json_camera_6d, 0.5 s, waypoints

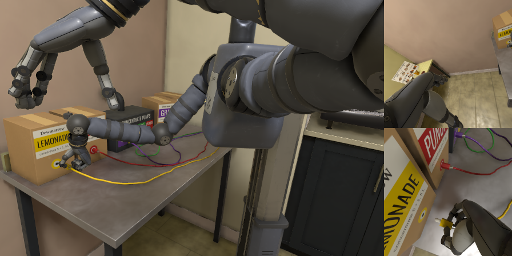R -481 159 897, -66 75 4, 42 33 85, 5, tips 17 32 107, 19 60 107, 7 45 63, -11 43 56, -22 42 51. L -181 -42 359, -8 95 30, 99 5 10, 96, tips 15 12 123, 21 -106 124, 4 -106 125, -13 -107 122, -28 -104 102. Base. Camera 523, 8 -95 -30
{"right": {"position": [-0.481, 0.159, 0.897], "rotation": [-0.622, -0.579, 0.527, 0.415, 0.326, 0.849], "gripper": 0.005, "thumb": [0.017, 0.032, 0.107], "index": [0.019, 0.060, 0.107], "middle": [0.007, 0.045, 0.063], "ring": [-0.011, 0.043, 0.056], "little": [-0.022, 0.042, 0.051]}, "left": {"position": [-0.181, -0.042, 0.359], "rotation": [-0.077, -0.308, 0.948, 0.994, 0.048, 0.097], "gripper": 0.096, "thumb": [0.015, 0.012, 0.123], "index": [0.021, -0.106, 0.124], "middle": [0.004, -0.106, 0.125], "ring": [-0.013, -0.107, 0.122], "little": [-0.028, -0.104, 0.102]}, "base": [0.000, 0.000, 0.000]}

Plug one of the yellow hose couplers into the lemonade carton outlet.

{"right": {"position": [-0.511, 0.162, 0.919], "rotation": [-0.673, -0.574, 0.467, 0.440, 0.197, 0.876], "gripper": 0.000, "thumb": [0.019, 0.042, 0.101], "index": [0.020, 0.050, 0.103], "middle": [0.007, 0.045, 0.063], "ring": [-0.011, 0.043, 0.056], "little": [-0.022, 0.041, 0.051]}, "left": {"position": [-0.182, -0.042, 0.359], "rotation": [-0.077, -0.309, 0.948, 0.994, 0.048, 0.097], "gripper": 0.096, "thumb": [0.015, 0.012, 0.123], "index": [0.021, -0.106, 0.124], "middle": [0.004, -0.106, 0.125], "ring": [-0.013, -0.107, 0.122], "little": [-0.028, -0.104, 0.102]}, "base": [0.000, 0.000, 0.000]}
